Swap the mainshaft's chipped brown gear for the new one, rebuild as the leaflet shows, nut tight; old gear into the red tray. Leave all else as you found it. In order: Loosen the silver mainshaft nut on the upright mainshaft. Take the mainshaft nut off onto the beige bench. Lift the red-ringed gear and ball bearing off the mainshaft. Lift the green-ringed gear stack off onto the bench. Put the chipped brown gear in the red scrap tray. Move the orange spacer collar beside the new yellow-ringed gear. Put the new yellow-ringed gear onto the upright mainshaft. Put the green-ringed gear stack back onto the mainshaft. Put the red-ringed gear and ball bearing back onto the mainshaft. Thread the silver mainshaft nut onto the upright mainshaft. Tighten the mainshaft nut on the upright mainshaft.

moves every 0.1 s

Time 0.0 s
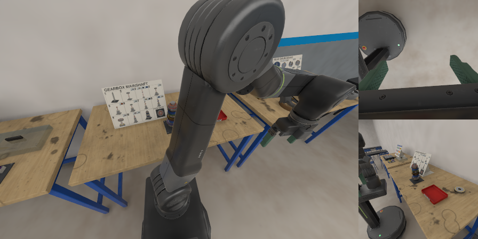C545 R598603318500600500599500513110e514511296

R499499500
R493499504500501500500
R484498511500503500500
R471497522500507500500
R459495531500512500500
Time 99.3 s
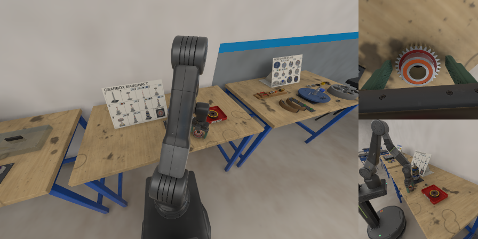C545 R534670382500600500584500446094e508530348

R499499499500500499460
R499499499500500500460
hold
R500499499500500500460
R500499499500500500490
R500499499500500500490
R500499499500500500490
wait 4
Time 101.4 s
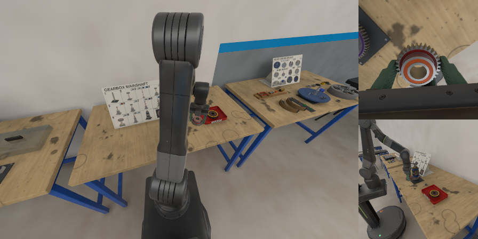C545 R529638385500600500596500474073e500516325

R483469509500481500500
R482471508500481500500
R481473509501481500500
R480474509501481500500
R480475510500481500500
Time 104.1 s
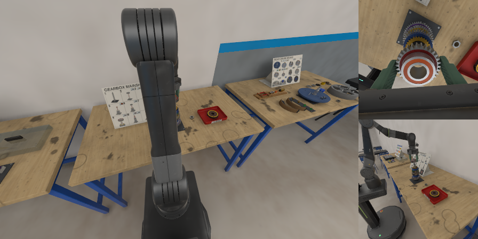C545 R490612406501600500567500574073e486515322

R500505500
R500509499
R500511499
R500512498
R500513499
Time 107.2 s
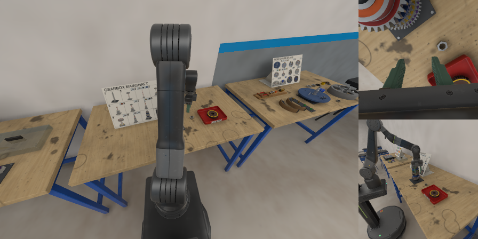C545 R518637411500600500520500598046e495522338

R519536532500487500500
R519536532500488500500
R519533529501489499500
R517526521501492499500
R513516513501495500500
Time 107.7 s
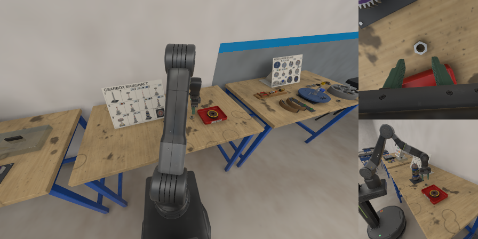C545 R528654426500600499501501600046e501537357

R507507506
R502502501501499500500
hold
hold
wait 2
R498498500
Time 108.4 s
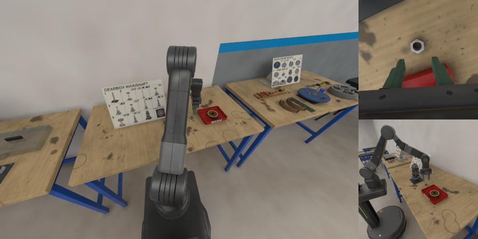C545 R529655427500600500500500600046e503539359

hold
hold
hold
R497508498
R494518498
R493528498
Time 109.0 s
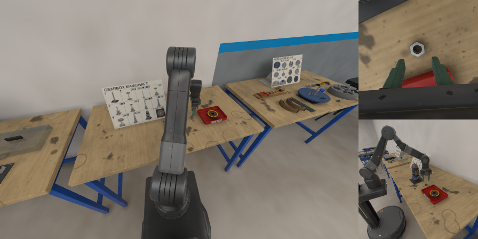C545 R528659427500600500500500600046e502540361

R494532498
R496528498
R498519499
R500509499
R500502499
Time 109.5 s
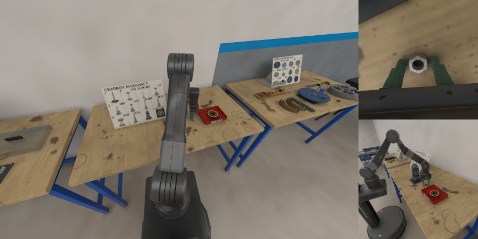C545 R526671426500600500500500600046e502546366

hold
R499499499500500500460
R500499499500500500460
R500499499500500500460
hold
hold
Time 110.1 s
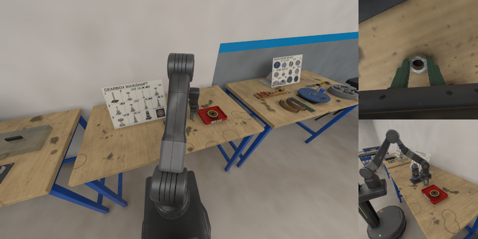C545 R526671426500600500500500600029e502546366

R499499499500500499471
hold
hold
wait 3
R500492500
R500484500
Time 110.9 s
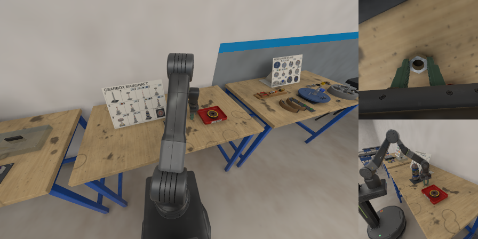C545 R526670426501600500500500600029e502546366

R500479499
R499478498500499500500
R498473498500496500500
R496466497500492500500
R492459495500487500500
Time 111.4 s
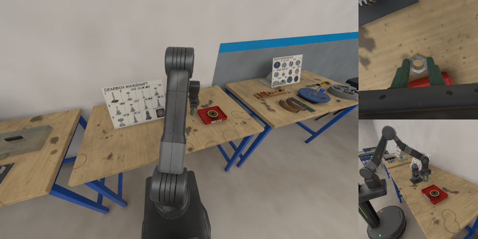C545 R526657426501600500494500600029e501539359

R489454493500484500500
R486454492500482500500
R485457491499482500500
R484460490499482500500
R483463490500482501500
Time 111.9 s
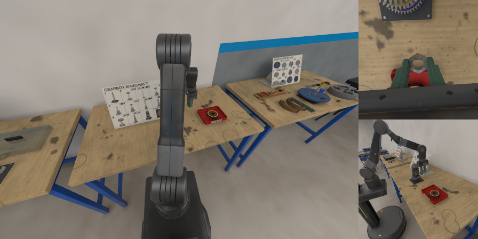C545 R519634422501600500462500593029e496527346

R482466489500483501500
R481469489500483500500
R480473488500482500500
R480476488500482500500
R480479488500483500500
